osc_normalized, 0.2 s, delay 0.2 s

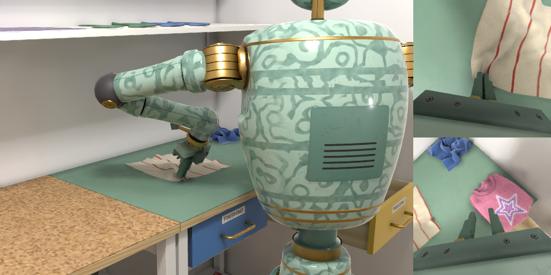R 546 -87 966, 50 8 -86, 17 -99 0, 29. L 362 311 826, 38 30 -87, 61 -79 0, 2. Base. Camera -1122 465 1312, 96 -15 -24, -15 -99 0

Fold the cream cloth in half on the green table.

[0.000, 0.000, 0.000, 0.000, 0.000, 0.000, 0.47, 0.000, 0.000, 0.000, 0.000, 0.000, 0.000, 0.93, 0.000, 0.000, 0.000]
